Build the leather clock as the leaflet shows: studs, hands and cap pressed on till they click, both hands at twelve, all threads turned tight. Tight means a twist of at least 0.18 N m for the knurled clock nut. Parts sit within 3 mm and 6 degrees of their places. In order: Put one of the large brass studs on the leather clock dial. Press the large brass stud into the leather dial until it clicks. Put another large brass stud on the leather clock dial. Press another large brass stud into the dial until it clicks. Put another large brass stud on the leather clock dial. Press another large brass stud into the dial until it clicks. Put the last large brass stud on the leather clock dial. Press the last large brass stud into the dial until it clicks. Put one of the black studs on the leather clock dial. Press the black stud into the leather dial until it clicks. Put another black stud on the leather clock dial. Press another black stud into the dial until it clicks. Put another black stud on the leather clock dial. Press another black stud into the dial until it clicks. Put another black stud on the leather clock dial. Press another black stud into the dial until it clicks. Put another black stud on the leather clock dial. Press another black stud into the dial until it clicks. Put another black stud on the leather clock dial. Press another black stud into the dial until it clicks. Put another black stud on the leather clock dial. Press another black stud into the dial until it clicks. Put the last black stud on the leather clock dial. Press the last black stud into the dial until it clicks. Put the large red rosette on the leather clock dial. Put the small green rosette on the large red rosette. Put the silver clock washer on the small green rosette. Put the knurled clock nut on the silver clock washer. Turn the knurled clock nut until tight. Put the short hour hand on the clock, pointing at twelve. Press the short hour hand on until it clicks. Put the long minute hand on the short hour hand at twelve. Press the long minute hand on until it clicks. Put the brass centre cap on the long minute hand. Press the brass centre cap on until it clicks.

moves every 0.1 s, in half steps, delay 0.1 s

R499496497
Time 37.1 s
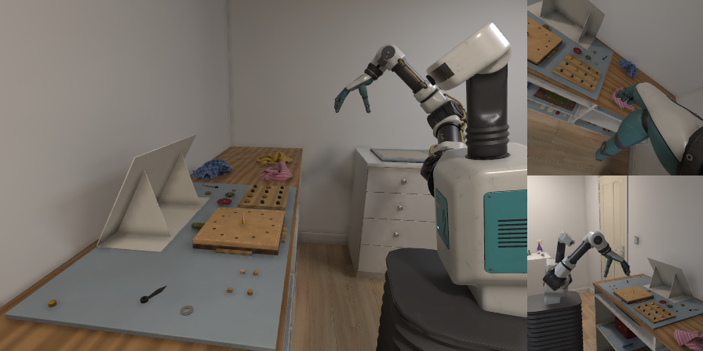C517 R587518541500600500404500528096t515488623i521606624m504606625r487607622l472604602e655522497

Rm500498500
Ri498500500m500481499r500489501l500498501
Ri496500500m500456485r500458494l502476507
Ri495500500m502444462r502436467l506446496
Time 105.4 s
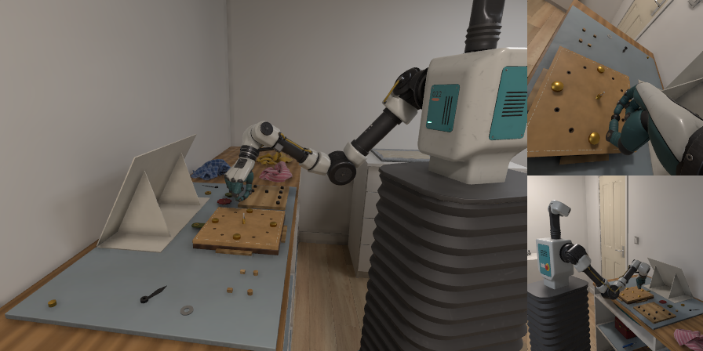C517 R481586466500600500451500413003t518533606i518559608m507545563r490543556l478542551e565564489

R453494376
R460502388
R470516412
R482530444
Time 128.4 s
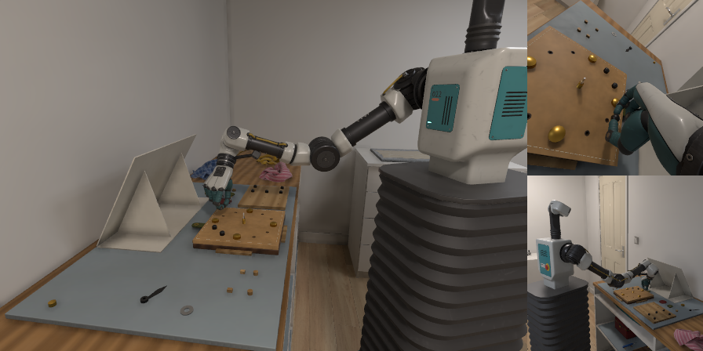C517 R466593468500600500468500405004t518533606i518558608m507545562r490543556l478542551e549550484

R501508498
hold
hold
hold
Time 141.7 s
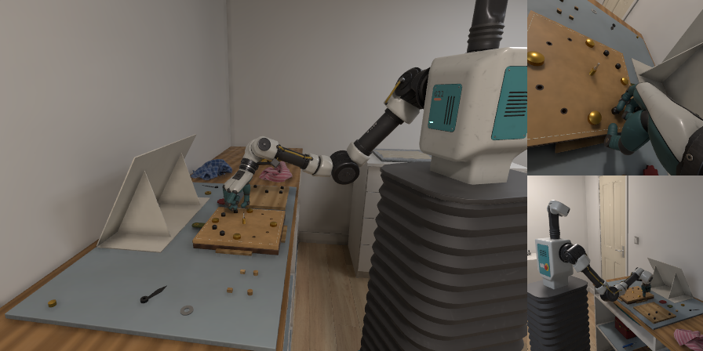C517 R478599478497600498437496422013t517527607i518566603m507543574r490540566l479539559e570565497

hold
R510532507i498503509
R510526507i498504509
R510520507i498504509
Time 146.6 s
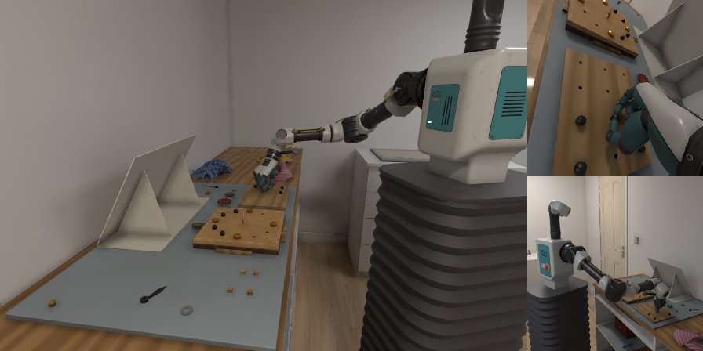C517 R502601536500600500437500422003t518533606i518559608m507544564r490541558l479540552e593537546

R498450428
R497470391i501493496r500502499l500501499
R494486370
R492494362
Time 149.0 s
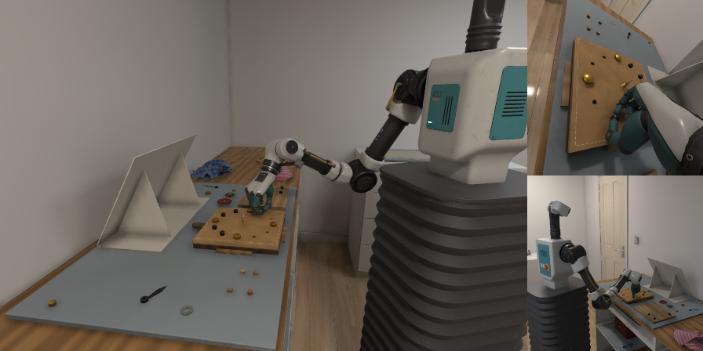C517 R498598471500600500437500422003t518533606i518558608m507545563r490543556l478542551e586573499

hold
R502504497t500502499i501496498
R501508498t501500500i500499500
Rt500498500i500502500
R501500498t500495502i499505500
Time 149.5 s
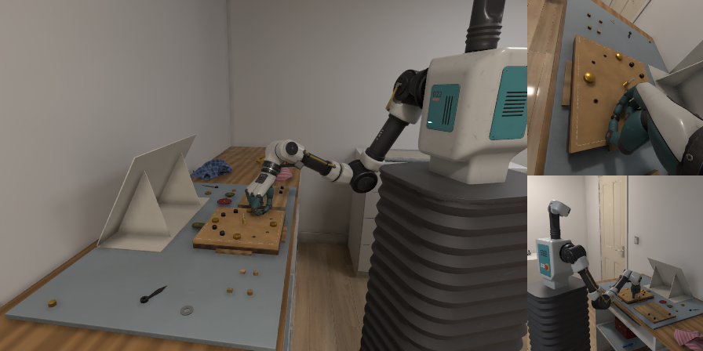C517 R498599471500600500437500422003t518533607i518558608m507545563r490543556l478542551e587574498

Rt499492499i499509499m500499503r500499502l500499501
R501494498m500500506r500497503l501497503
R503482499t499498499i500504500m500500506r500499505l500499504
R505470503i500501500m499500506r500499503l500499503
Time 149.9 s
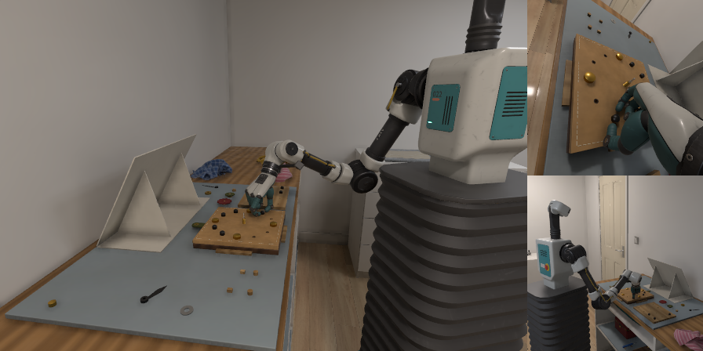C517 R498599471500600500437500422015t518525606i517567607m507544567r490541558l478540553e587574498

R514474515m499499505r500501505l501499506
R520488523t500501500m500499504r500499505
R520506523m500500503r500499505
R513514513
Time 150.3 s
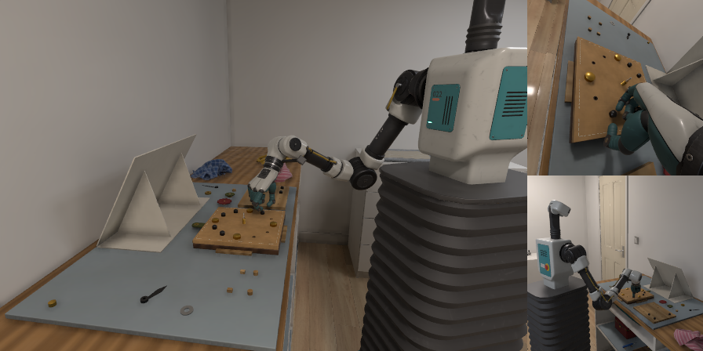C517 R500596474500600500437500422014t517526606i517567607m506543573r490541564l479539559e588572504

R507520504
R504526501
R504532501
R505536503i500500504
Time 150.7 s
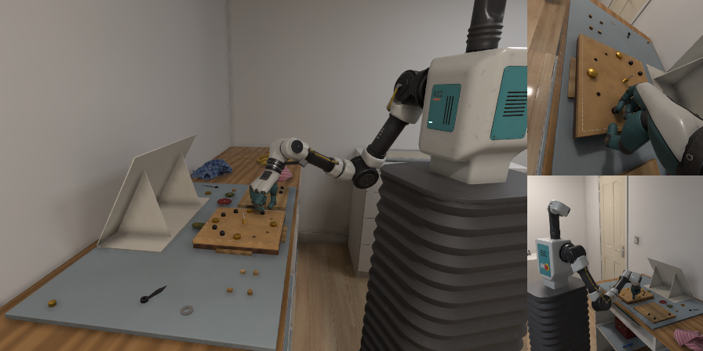C517 R501598475498600499437498422013t517527606i518567604m506544574r490540566l479539559e590572506

R507534504i499501505
Ri499502507
Ri499503508
R508532506i498503509
Ri498504510
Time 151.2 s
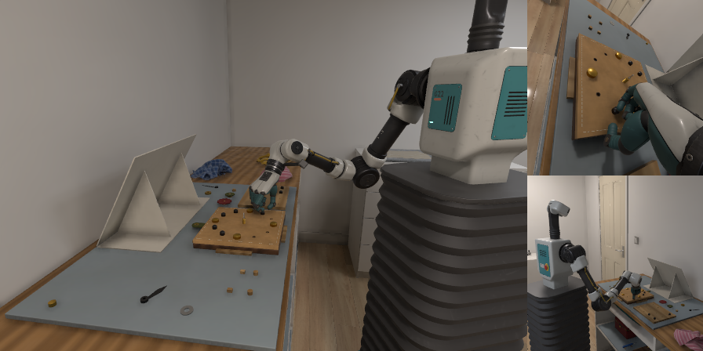C517 R500599475497600498437496422013t518527606i518565603m506544574r490540566l479539559e591572506

R508530506i498504511
R508524506i498505511
R508518506
R507510504
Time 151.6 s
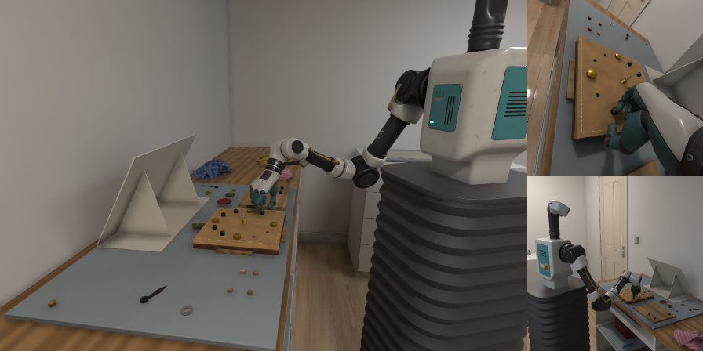C517 R501598475497600498437496422012t518527606i518565607m506544574r490540566l479539559e590572507

R505504503i499506506
R503496502i499505505
R504490508503498495500i499505503
R507484522502494497500
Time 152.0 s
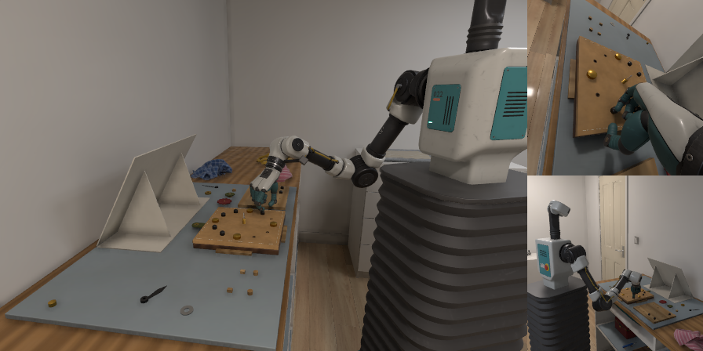C517 R502596476499600499437499422014t518527606i517568612m506544574r490540566l479539559e590571507

R512484547501486498500i499502499
R520488577502476501500i501497496
R528494601500468500500i501496495
R532498616500464500500
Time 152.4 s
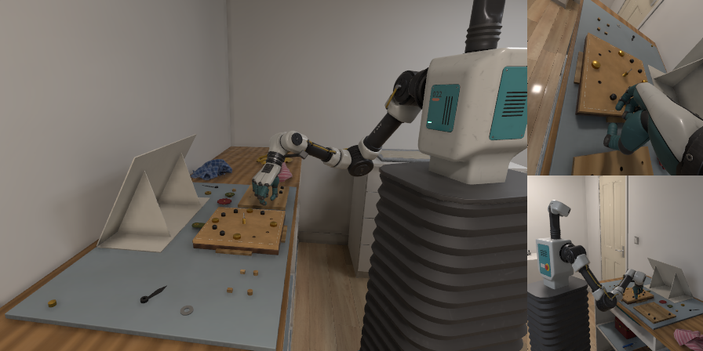C517 R504594487500600500447500415015t518527606i517569611m506544574r490540566l479539559e591564520

R534498620500464500500
R533496619500464500500
R533496619500464500500
R531496618500464500500
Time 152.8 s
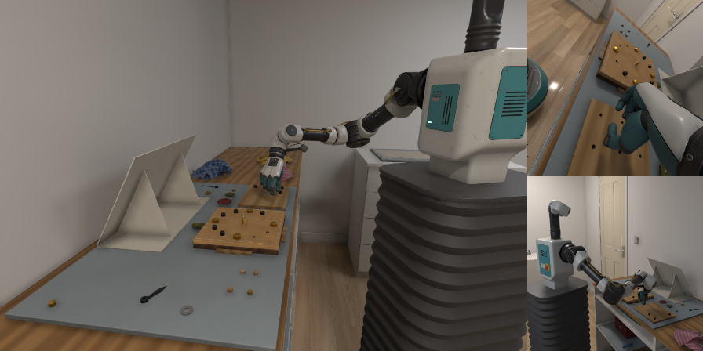C517 R511594511499600500469500405014t518527606i517567608m506544574r490540566l479539559e594542544

R531498608498466499500
R526500590498470499500
R519508564500478500500
R510520531
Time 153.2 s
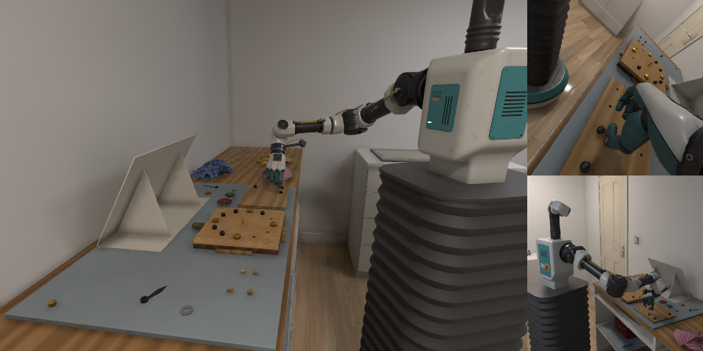C517 R516595531499600499490499400014t518527606i517567608m506544574r490540566l479539559e593530550

R504526508
R503520499501500498500
R502510497
hold
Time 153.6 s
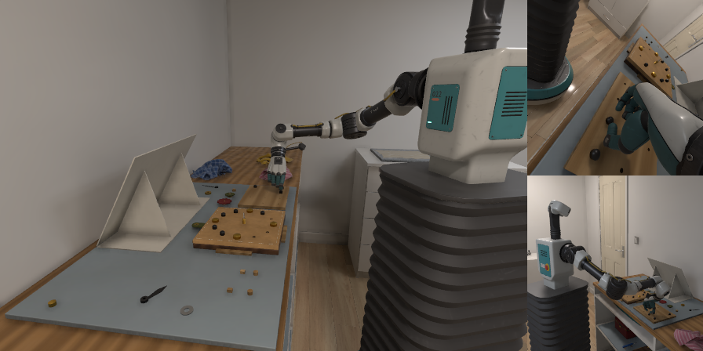C517 R517599534500600499493499400014t518527606i517567608m506544574r490540566l479539559e592534548

hold
hold
R500508500
R499518502t500503500i501495500
R500522500
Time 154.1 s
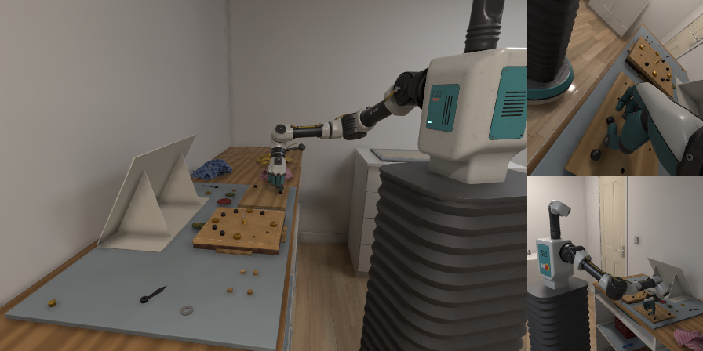C517 R517600534500600500493500400014t518527606i517567608m506544574r490540566l479539559e592535547

R501518498t500503500i501494500
Rt500503500i501494500
R502502497i500494500
Rt500503500i500495500
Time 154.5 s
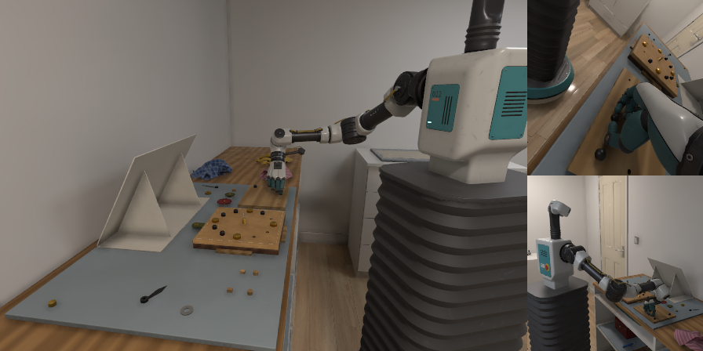C517 R517604534500600499493499400007t518530606i518561608m506544574r490540566l479539559e591539545

Ri500495500
Rt500500499i500498499
Rt500503498i501496498m500500498r500500498l500501498
Rt500505497i501494497m500500497r500500497l501500497
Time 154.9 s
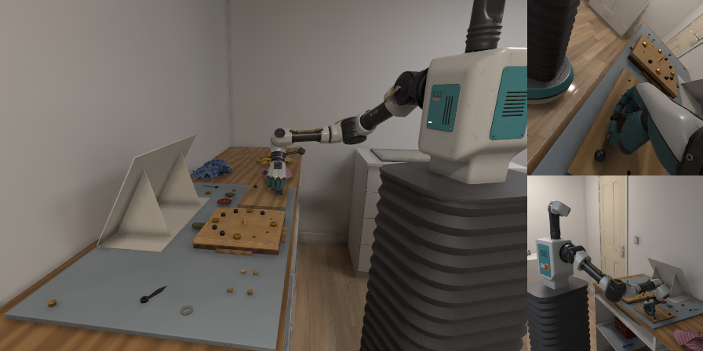C517 R517604534500600499493499400004t518531607i518558608m506544574r490540566l479539559e591539545

Ri501495497m500500497
Rt500505498i501493497m500500497r500500497l501500497
Rm500500497r500500497
Rm500500497l500500498
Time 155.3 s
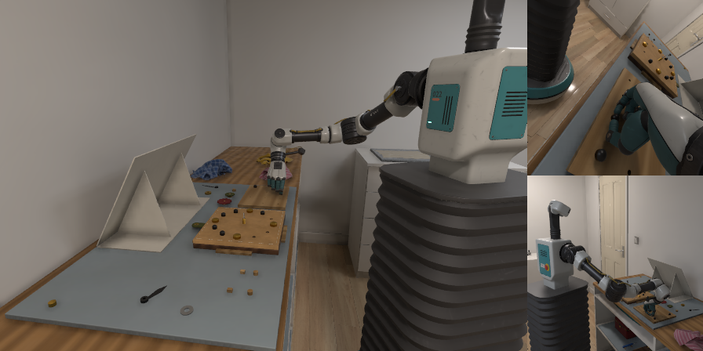C517 R517604534500600499493499400003t518533606i518558608m506544571r490540563l479539557e591539545

R500496500m500500497r500500497l500500498
R500492500
R500486500m500500497r500501497l500501498
R501480498
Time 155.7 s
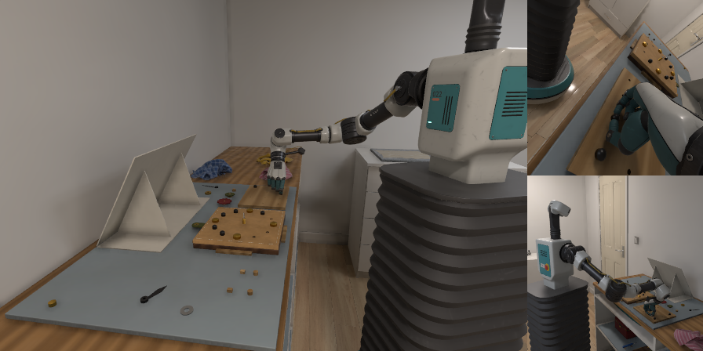C517 R517604534500600500493500400003t518533606i518558608m506544567r490540559l479539554e591538545

R502468497m500500497
R502452494m500501498r499501499l500501499
R497446472
R493452435
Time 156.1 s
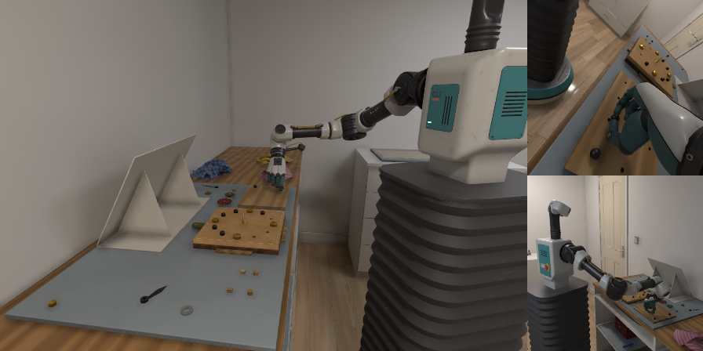C517 R516599534500600500493500400003t517533606i518558608m506544564r490541557l479540552e592534548

R486468399m500501499r500501499l500501499
R484482378
R481492368
R479496367
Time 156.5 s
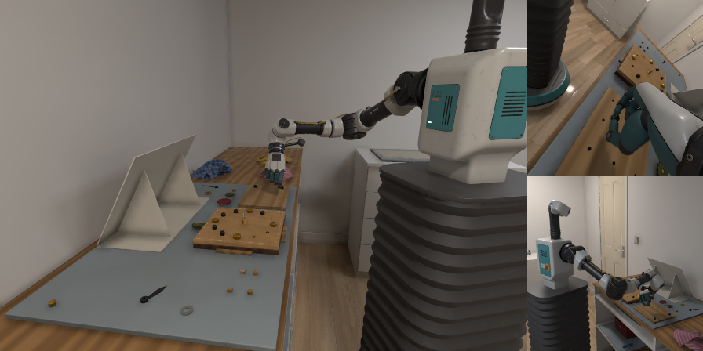C517 R514592517500600500493500400003t517533606i518558608m506545563r490542556l478541551e591536546

R479498367
R481496368
R481496368
R481496368
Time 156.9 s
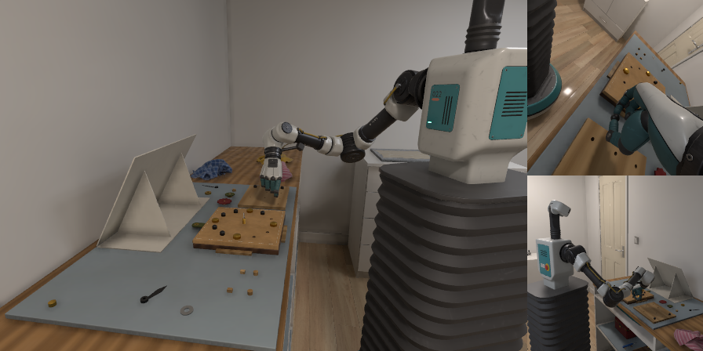C517 R510592492500600500493500400004t517533606i518558608m506545563r490542556l478542551e586556528

R483498379
R485496393
R491500421
R494506448
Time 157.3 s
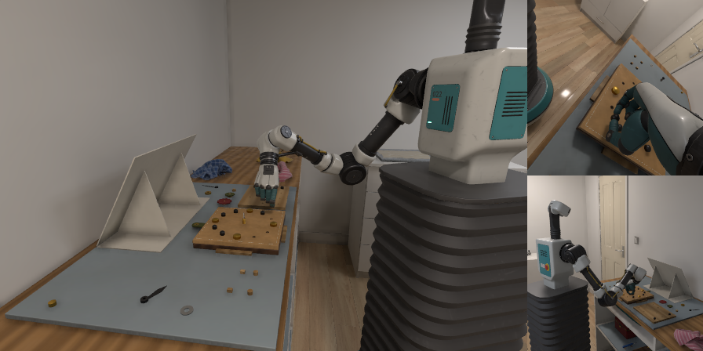C517 R506592469500600500493500400004t517533606i518558608m506545563r490542556l478542551e579569502

R498512474
R500512490
R501508498
R503504499
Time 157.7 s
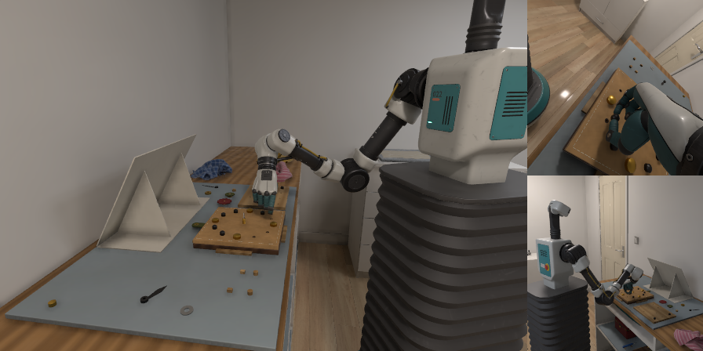C517 R505594462500600500493500400004t517533606i518558608m506545563r490542556l478542551e577571493

hold
hold
hold
R502504497
R503512495
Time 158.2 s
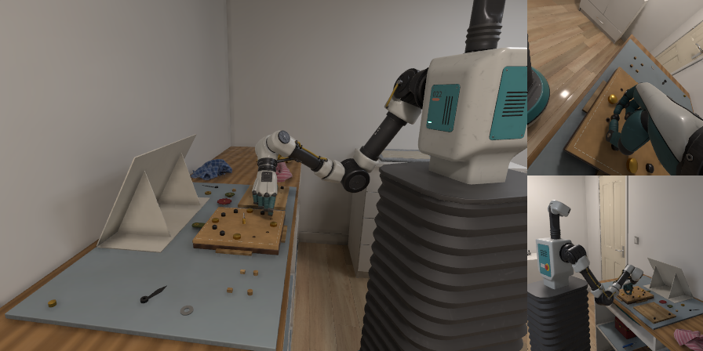C517 R505595462500600500493500400004t517533606i518558608m506545563r490542556l478542551e578571493

R505516496
R502512497
R501506498
hold
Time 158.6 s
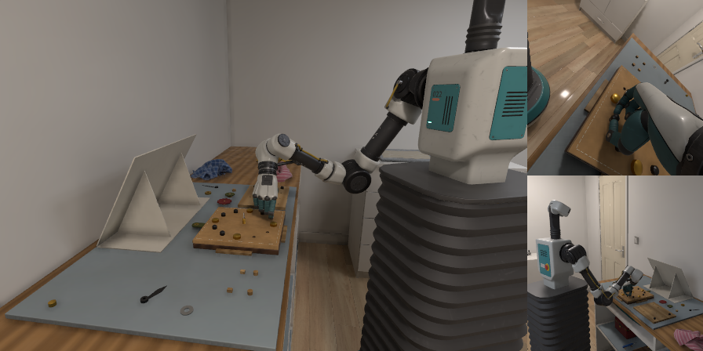C517 R505598461500600500493500400004t517533606i518558608m506545563r490542556l478542551e579572492

hold
hold
R503504499t500502499i501496498
R503508499t500501500i500499500
